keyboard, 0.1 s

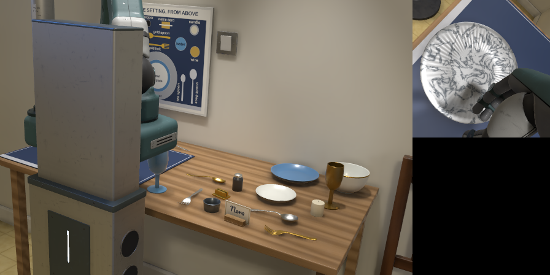R -304 445 1477, 44 85 -29, -66 53 53, 25, tips 15 27 125, 21 67 125, 4 67 125. Base. Camera 583, 2 29 96, 100 -6 0

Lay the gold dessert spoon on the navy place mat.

> d25 r1 s4 e6
